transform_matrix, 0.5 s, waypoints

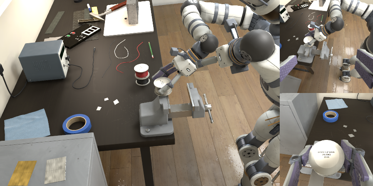R 484 22 918, 78 11 -61, 14 -99 0, 65. L 322 223 1137, 12 -77 -63, -98 -17 3, 120. Camera 527 970 1639, 3 -78 -62, -99 4 -10
right matrix: 0.605 0.137 0.784 0.484 0.084 -0.991 0.108 0.022 0.791 0.001 -0.611 0.918; gripper: 0.065
left matrix: 0.132 -0.984 0.117 0.322 -0.616 -0.174 -0.769 0.223 0.777 0.029 -0.629 1.137; gripper: 0.120

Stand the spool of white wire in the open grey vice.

right matrix: 0.754 0.137 0.642 0.479 0.105 -0.991 0.088 0.026 0.648 0.001 -0.761 0.902; gripper: 0.055
left matrix: 0.132 -0.984 0.118 0.322 -0.615 -0.175 -0.769 0.223 0.777 0.029 -0.629 1.137
